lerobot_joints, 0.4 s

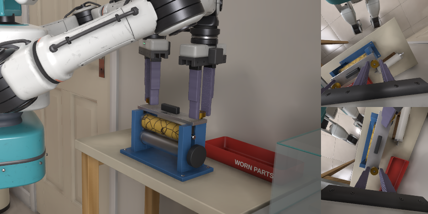R joints 121 31 -108 86 -64 91 118, 492 -161 971, 0 0 -100, 92 38 0, 37. L joints 108 13 -85 85 106 -100 -114, 442 16 972, 1 0 -100, 15 99 0, 37. Torso joints 255. Base. Camera -11 -968 1201, 43 87 -23, 90 -43 3
{"right_j1.pos": 121.1, "right_j2.pos": 30.8, "right_j3.pos": -108.3, "right_j4.pos": 85.9, "right_j5.pos": -63.5, "right_j6.pos": 90.7, "right_j7.pos": 118.4, "right_grip.pos": 29, "left_j1.pos": 107.5, "left_j2.pos": 13.4, "left_j3.pos": -85.3, "left_j4.pos": 85.4, "left_j5.pos": 106.2, "left_j6.pos": -99.7, "left_j7.pos": -114.4, "left_grip.pos": 29, "t1.pos": 255.5, "forward.pos": 0.0, "left.pos": 0.0, "turn_left.pos": 0.0}

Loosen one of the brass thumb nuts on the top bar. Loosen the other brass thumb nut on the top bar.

{"right_j1.pos": 121.1, "right_j2.pos": 30.8, "right_j3.pos": -108.4, "right_j4.pos": 86.0, "right_j5.pos": -63.5, "right_j6.pos": 90.6, "right_j7.pos": 119.9, "right_grip.pos": 14, "left_j1.pos": 107.4, "left_j2.pos": 13.4, "left_j3.pos": -85.1, "left_j4.pos": 85.4, "left_j5.pos": 106.1, "left_j6.pos": -99.9, "left_j7.pos": -115.9, "left_grip.pos": 14, "t1.pos": 255.5, "forward.pos": 0.0, "left.pos": 0.0, "turn_left.pos": 0.0}
